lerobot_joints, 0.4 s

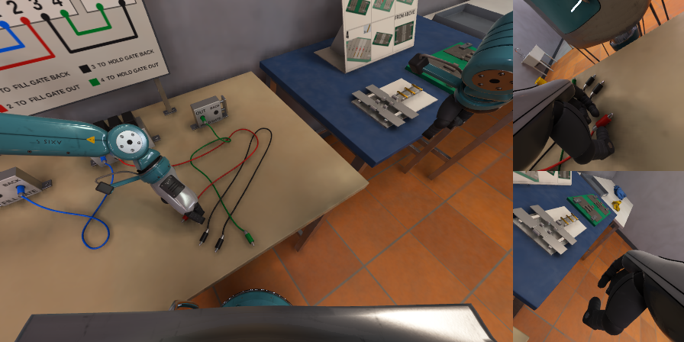R joints 94 69 -79 125 57 -110 108, 454 -382 179, 0 0 -100, 50 -87 0, 10, tips 17 29 106, 18 65 107, 6 44 74. L joints 102 46 -126 110 -55 45 94, 356 162 1, 0 0 -100, 54 84 0, 11, tips 17 -28 106, 18 -65 108, 6 -43 74. Torso joints 273. Base. Head -1 56. Camera 153 -1 495, 56 -1 -83, -2 -100 0
{"right_j1.pos": 93.9, "right_j2.pos": 69.0, "right_j3.pos": -79.3, "right_j4.pos": 124.8, "right_j5.pos": 56.7, "right_j6.pos": -110.1, "right_j7.pos": 107.6, "right_grip.pos": 11, "right_thumb_x.pos": 17.3, "right_thumb_y.pos": 29.2, "right_thumb_z.pos": 106.0, "right_index_x.pos": 17.7, "right_index_y.pos": 65.4, "right_index_z.pos": 107.4, "right_middle_x.pos": 6.3, "right_middle_y.pos": 43.6, "right_middle_z.pos": 74.0, "left_j1.pos": 102.5, "left_j2.pos": 46.3, "left_j3.pos": -125.8, "left_j4.pos": 109.8, "left_j5.pos": -55.0, "left_j6.pos": 45.3, "left_j7.pos": 94.1, "left_grip.pos": 11, "left_thumb_x.pos": 17.0, "left_thumb_y.pos": -28.3, "left_thumb_z.pos": 105.9, "left_index_x.pos": 17.6, "left_index_y.pos": -65.3, "left_index_z.pos": 107.9, "left_middle_x.pos": 5.8, "left_middle_y.pos": -43.0, "left_middle_z.pos": 74.2, "t1.pos": 272.5, "forward.pos": 0.0, "left.pos": 0.0, "turn_left.pos": 0.0, "pan.pos": -1.2, "tilt.pos": 56.1}

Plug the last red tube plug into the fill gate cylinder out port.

{"right_j1.pos": 94.1, "right_j2.pos": 69.0, "right_j3.pos": -79.2, "right_j4.pos": 124.9, "right_j5.pos": 56.8, "right_j6.pos": -110.3, "right_j7.pos": 107.6, "right_grip.pos": 11, "right_thumb_x.pos": 17.3, "right_thumb_y.pos": 28.5, "right_thumb_z.pos": 106.3, "right_index_x.pos": 17.7, "right_index_y.pos": 65.1, "right_index_z.pos": 107.4, "right_middle_x.pos": 6.3, "right_middle_y.pos": 43.8, "right_middle_z.pos": 73.5, "left_j1.pos": 101.2, "left_j2.pos": 46.3, "left_j3.pos": -125.3, "left_j4.pos": 109.4, "left_j5.pos": -55.9, "left_j6.pos": 45.0, "left_j7.pos": 94.5, "left_grip.pos": 11, "left_thumb_x.pos": 16.9, "left_thumb_y.pos": -28.4, "left_thumb_z.pos": 105.8, "left_index_x.pos": 17.6, "left_index_y.pos": -65.8, "left_index_z.pos": 107.6, "left_middle_x.pos": 6.2, "left_middle_y.pos": -43.1, "left_middle_z.pos": 74.0, "t1.pos": 271.4, "forward.pos": -0.1, "left.pos": 0.1, "turn_left.pos": 0.0, "pan.pos": -1.0, "tilt.pos": 55.9}
